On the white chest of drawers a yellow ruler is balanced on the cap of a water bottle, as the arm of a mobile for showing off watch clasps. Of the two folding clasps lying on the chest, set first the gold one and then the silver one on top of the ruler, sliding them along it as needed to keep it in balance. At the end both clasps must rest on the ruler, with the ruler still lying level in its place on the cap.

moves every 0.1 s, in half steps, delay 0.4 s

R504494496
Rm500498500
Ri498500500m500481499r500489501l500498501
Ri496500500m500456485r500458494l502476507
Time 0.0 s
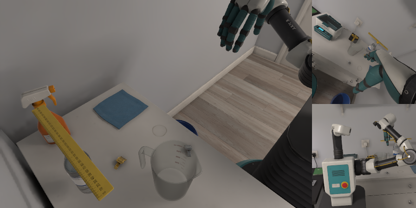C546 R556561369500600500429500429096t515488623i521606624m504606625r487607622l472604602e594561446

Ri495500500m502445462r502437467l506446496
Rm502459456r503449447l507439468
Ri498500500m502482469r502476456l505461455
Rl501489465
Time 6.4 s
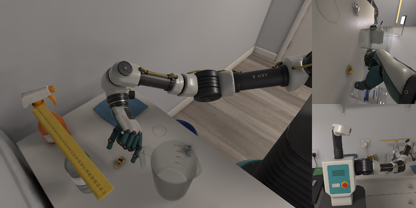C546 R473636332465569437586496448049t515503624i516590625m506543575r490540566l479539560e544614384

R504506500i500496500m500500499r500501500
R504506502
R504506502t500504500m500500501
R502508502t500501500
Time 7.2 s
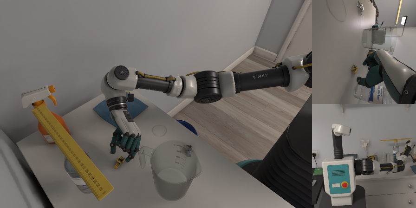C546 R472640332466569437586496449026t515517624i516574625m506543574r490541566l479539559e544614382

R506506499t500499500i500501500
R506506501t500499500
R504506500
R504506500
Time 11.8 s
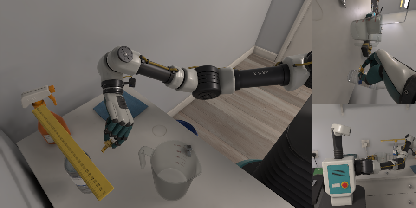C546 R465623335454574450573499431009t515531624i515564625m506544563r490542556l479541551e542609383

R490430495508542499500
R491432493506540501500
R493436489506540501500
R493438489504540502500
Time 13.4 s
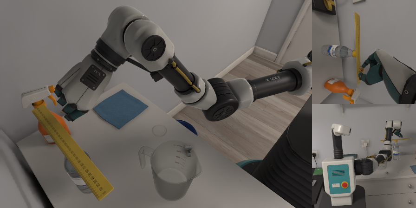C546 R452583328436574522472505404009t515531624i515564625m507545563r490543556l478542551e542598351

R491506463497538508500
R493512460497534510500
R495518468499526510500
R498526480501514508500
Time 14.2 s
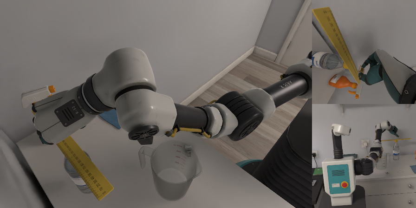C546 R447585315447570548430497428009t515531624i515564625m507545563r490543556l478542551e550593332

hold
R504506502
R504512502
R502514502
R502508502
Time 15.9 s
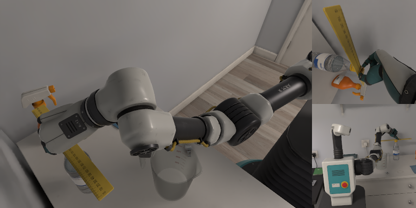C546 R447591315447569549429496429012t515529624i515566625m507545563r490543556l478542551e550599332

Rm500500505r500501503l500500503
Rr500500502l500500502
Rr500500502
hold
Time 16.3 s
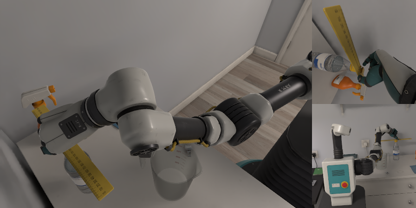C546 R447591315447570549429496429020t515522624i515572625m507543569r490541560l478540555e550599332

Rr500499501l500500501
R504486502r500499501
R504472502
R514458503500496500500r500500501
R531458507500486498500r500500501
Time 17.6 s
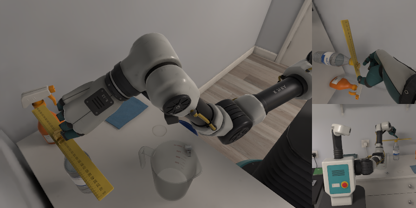C546 R459583318439571536447497415028t515517624i515577625m507543574r490540566l478540559e549605337

R510552499502474496500
R504544496500484498500
R504528498
R504512498500498498500
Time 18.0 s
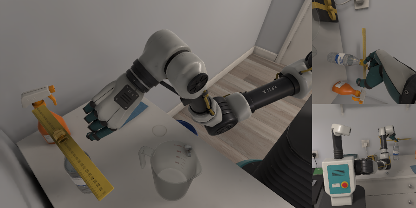C546 R467591323433571521470500405035t515512624i515581625m507543574r490540566l478540559e547616352

hold
hold
hold
hold
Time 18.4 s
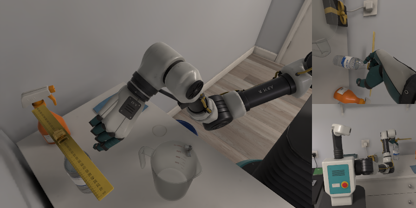C546 R467599322433572515479501402035t515512624i515581625m507543574r490540566l478540559e548622360

hold
R502494502
hold
R502496500
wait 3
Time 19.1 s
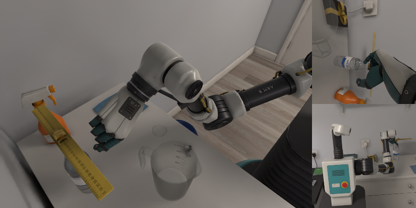C546 R467599322433573515479501402035t515512624i515581625m507543574r490540566l478540559e548622360

R502496500
R502498500
Re506496505
Re511490511
R504496500e515484515
Re517484515
Re519480516
Re521476516
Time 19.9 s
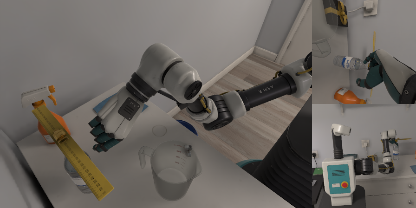C546 R467600322433573515479501402035t515512624i515581625m507543574r490540566l478540559e548622361

Re522474518
Re521474516
R504498502e521474514
Re519474512
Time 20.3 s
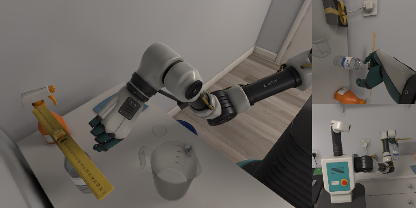C546 R467600322433573515479501402035t515512624i515581625m507543574r490540566l478540559e551619363

R502496500e517478511
Re513482507
Re509486507
R504494500
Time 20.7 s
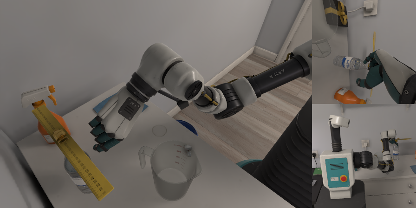C546 R467600322433573515479501402035t515512624i515581625m507543574r490540566l478540559e555614366

hold
hold
hold
hold
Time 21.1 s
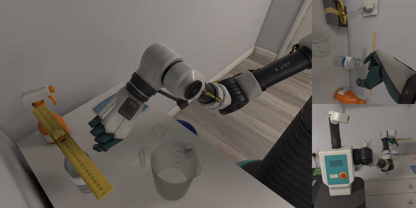C546 R467600322433573515479501402035t515512624i515581625m507543574r490540566l478540559e558610367

hold
hold
R504492504502494500500
R507490509502490498500
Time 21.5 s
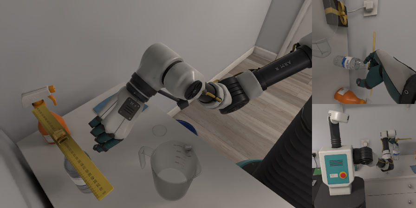C546 R467600322433573515479501402035t515512624i515581625m507543574r490540566l478540559e558610367

R507490513502484498500
R509496515502482496500
R514500517504478496500
R518502521505474494500
R522504524505468494500
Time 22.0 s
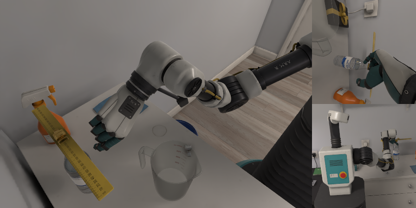C546 R468599323433573514482502402035t515512624i515581625m507543574r490540566l478540559e558609369

R527504528505464492500
R533506529505462492500
R537506531507460491500
R539508531507458491500
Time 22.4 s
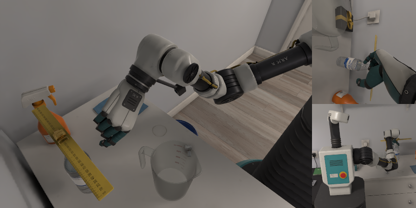C546 R469599326434575506497505400035t515512624i515581625m507543574r490540566l478540559e556607377

R539510531505460492500
R541512531505460492500
R543514530505460492500
R545516528503460490500
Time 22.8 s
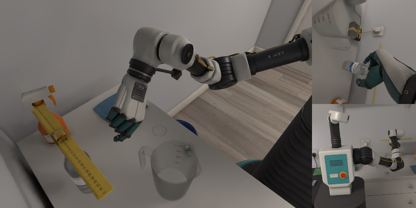C546 R475602331438578493522509403035t515512624i515581625m507543574r490540566l478540559e555603390

R546522526503460490500
R550524522501458492500
R554528519501458492500
R554530515499460492500
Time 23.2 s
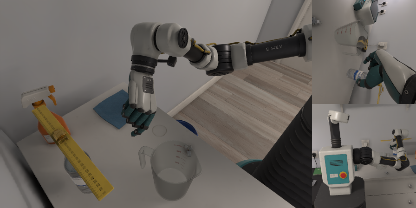C546 R483605336445581481548511413035t515512624i515581625m507543574r490540566l478540559e555598401

R555534513499460490500
R559538511497460492500
R561538511497460492500
R565538508495460494500
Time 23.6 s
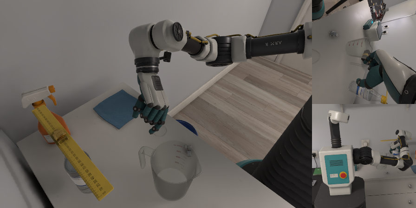C546 R492610340457585468570509430035t515512624i515581625m507543574r490540566l478540559e556595409

R567536508495458494500
R569538508494458495500
R571538508494460495500
R569540508494464495500
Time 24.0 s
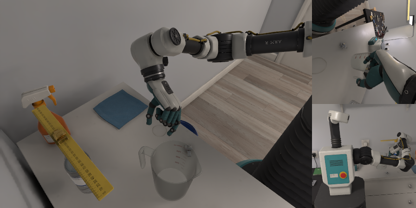C546 R504618342472586457587504451035t515512624i515581625m507543574r490540566l478540559e558594413

R563538509494466497500
R547534508496476496500
R530526503498484498500
R516516501
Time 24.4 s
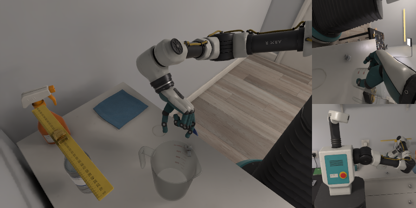C546 R517626343488585448597500476035t515512624i515581625m507543574r490540566l478540559e561595417

hold
hold
hold
R502506500500500500500t500506500i500495500
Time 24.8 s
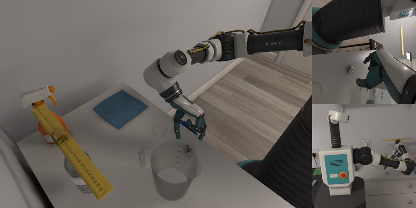C546 R527633345499583444600497494035t515512624i515581625m507543574r490540566l478540559e563597419

R502516500500498500500
R500524500i500495500
R500526500500496500500t500504500i500495500
R500528500t500501500i500498500
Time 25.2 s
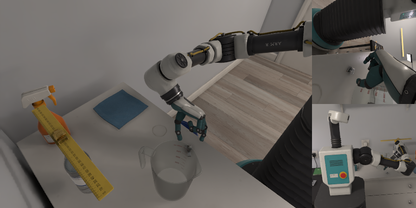C546 R527634345500583444600497495035t515512624i515581625m507543574r490540566l478540559e563598419

R502526500t501506500i501494500m500500498r500500498l501500499
R502524500t501500500i500499500m500501500r500499500l501499500
R502520500t500505499i500495499m500500499r500500499l501500499
R502518502t500499500i500502500m500500502r500500501l500500501
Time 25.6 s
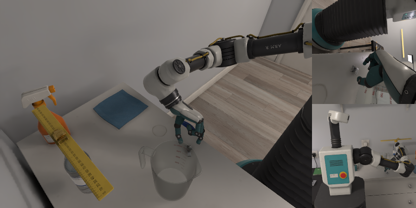C546 R527640345501583444600497497025t515518624i515575625m507543574r490540566l478540559e564601417

R502514500i500502500l500500501
hold
hold
Rt501498501
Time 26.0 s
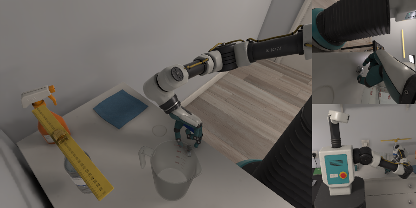C546 R527645345501583444600497497020t515522624i515571625m507543573r490540565l479539559e565605415

R502500500t502498501
hold
R502498498500496500500
R504494496500490500500t503497501
R504494496500490498500t503497501
R502494496
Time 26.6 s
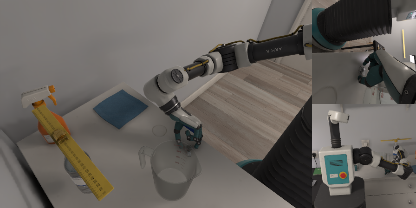C546 R527646345501583444600497497022t514522624i515573625m507543575r490540566l479539560e566606414

R502496498
hold
Rt501499500
Rt500506500i499496501
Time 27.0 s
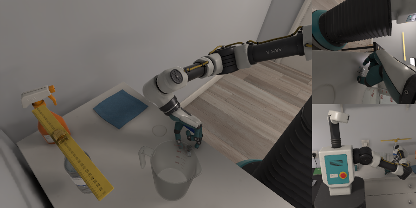C546 R527646345503583444600497502024t515520625i515573625m507543575r490540566l479539560e565607412

hold
Rt500507499i500496500
Rt500507499i500493499
Ri500493500
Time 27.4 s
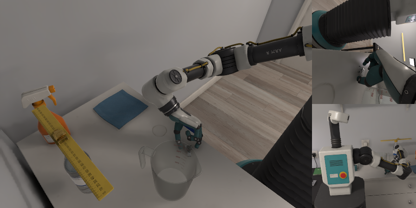C546 R527646344504583444600497502024t515519625i515573625m507543575r490540566l479539560e565608412

Ri500495500
Rt500503500i501495500
Rt500502500i501496499m500500499
Rt500504499i500495498m500500497r500500497l500500498
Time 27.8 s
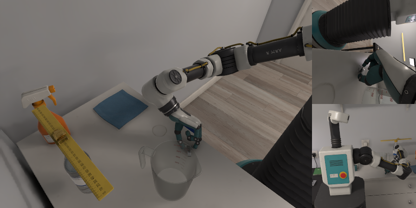C546 R527646344504583444600496502013t515527624i515567625m507543575r490540566l479539560e565608412

hold
Rt501507499i501495499m500500497r500500497l501500497
Rm500500497r500500497
Rm500500497l501500498
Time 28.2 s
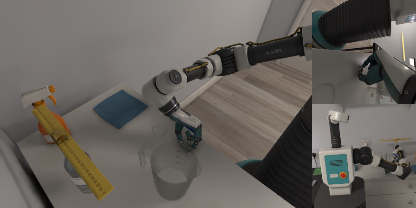C546 R527646344504583444600496502010t515528625i515564626m507543574r490540566l479539560e565608412

Ri500494499m500500497r500501498l500501498
R502486500i500493498m500500497r500501498
R502468500l500501498
R492446501502506502500
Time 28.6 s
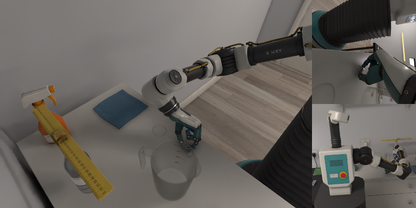C546 R527646344504583444600496502009t515529625i516564626m507544570r490540562l479539556e565608412

R474430500506518501500t500505498i501496499r499501499
R456424500510530503500
R444430499510536501500m500500501l500500501
R442440497510540501500r500500501
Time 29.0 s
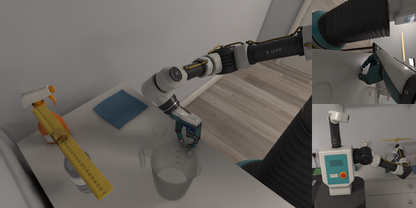C546 R527642344504583444600496502009t516529625i515563625m507544567r490541560l479540554e565606412

R442446497510542501500
R443448495510542503500
R443448493508542503500
R447450491506542503500
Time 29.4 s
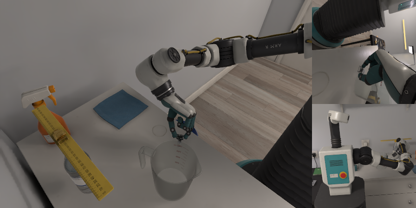C546 R517629345493586450598498482009t515529624i516563626m507544567r490542559l478541554e561600413

R449450486506542503500t501506499i500494499
R450450480506542503500r500500499
R452450476504540504500m500500499l500500499
R455452472502542504500t500507499i501492498r500501498
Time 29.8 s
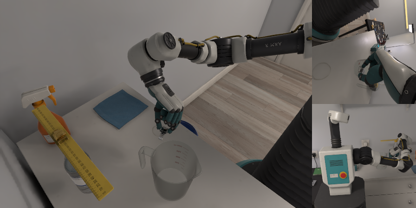C546 R505620344479589460589501455009t515529624i516564626m507544568r490541560l478540555e558597409

R457452468503542506500t500508498i501491497m500501498l500501498
R459452463503542506500t501509497m500501498r500501498
R458450459501542506500m500501497r500501498l501501498
R458450457499542506500t501509498r500501498
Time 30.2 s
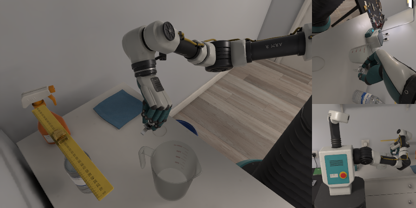C546 R494611341468590471573504432009t516529624i515564626m507544567r490541560l478540554e554596402

R460450455499542508500l500500499
R464452453499542508500
R466454453499542508500
R468456453499542508500
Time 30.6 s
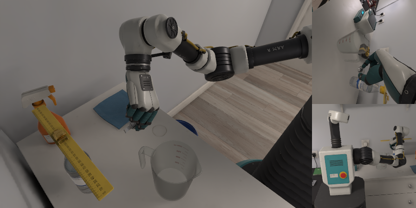C546 R485602334459589482551507414009t516530624i515563625m507545564r490543557l478542552e552596391

R470456452499542508500
R474458452499542508500
R476460456499542508500
R478466460499542506500
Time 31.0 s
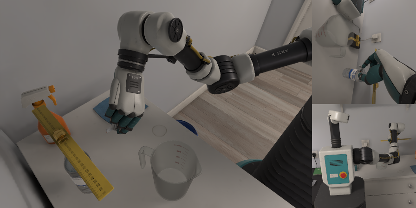C546 R476594325452587494525507403009t516529624i515563625m507545564r490543556l478541551e550595375

R479468464499542506500
R479472466500542504500
R477476470500542504500
R477482472498542504500
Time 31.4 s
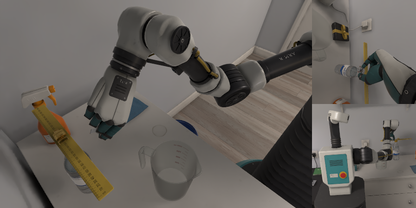C546 R470586317449585507496506400009t516529624i515563625m507545564r490543556l478541551e551592359

R476486476497542506500
R476492478497542506500
R474496480497542508500
R474504480497540508500
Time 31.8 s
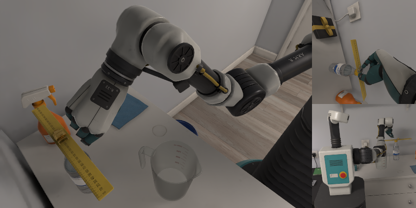C546 R465581311451585521468505405009t516529624i515563625m507545564r490543556l478541551e553586346

R474514482497536508500
R481526488497528508500
R489534493499516506500
R498530498t500508498i501493498
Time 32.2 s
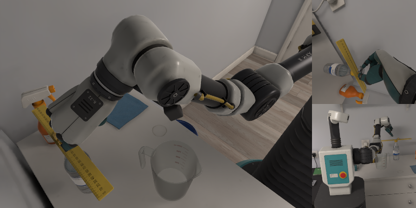C546 R460580307456584532442501418009t516529624i515563625m507545564r490543556l478541551e556580338

R502514500500502502500t500505499i501496499m499500501r500500501
Rm499499502r500499502l501499502
Rm500499503r500499503
Rl501499502
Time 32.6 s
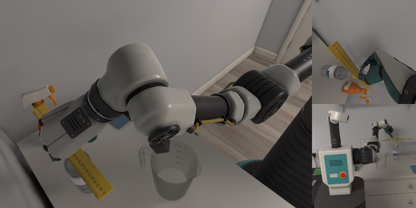C546 R456586305458583537430497429009t516529624i515563625m507545564r490543556l478541551e558578334

hold
R504500502
R504502502
R504504502i500495499m500500502r500499501l500500501
R504504500
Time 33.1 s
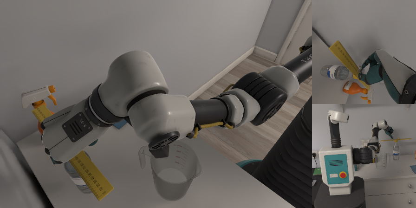C546 R456587305458583538429496429009t516529624i516564626m507544566r490542559l479540553e558580334

R504504500
R504504500
R504504502
R504504502
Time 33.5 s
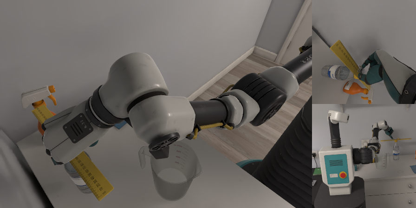C546 R456588305458583538429496429009t516529624i516564626m507544567r490542560l479540554e558580334

R504502502
hold
hold
hold
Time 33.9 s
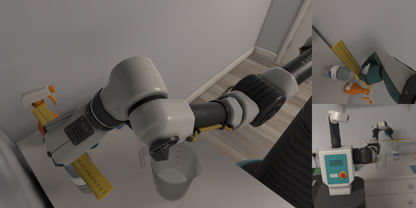C546 R456590305458583538429496429009t516529624i515564626m507544568r490541560l478540555e558582334

Rt500502499i500497499
Rt501500500i500499500
Rt500498500i500502500
Rt500496500i500505500
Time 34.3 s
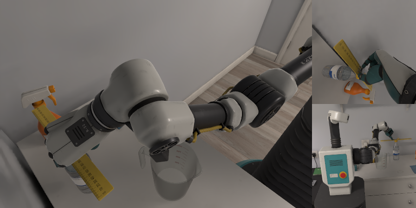C546 R456591305458583538429496429009t516529624i515564626m507544568r490541560l478540555e558582334

Rt500492500i500509500m500500502r500500501l500500501
Rt500494500i500507500r500499503l500500502
Rm500500502l500500503
Rt499499500m499500504r500499503l500500502
Rr500500502l500500502
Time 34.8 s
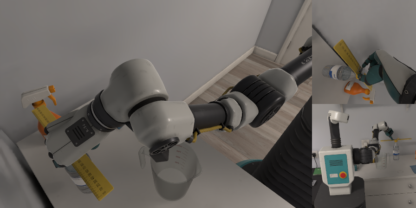C546 R456591305458583538429496429014t516526624i515567626m507544568r490541560l478540555e558582334

Rr500500502
R504488500i500499500r500500502
R504472500m500500501l501499501
R511460509l501499501
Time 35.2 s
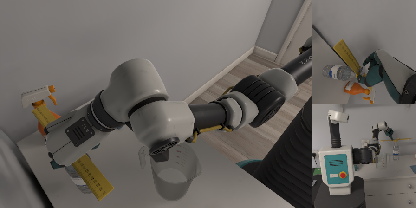C546 R456591305458583538429496429022t515521624i515573626m506543572r490540564l478540558e558582334

R521456528
R533464551
R544474570
R553482584t500489500i500511500
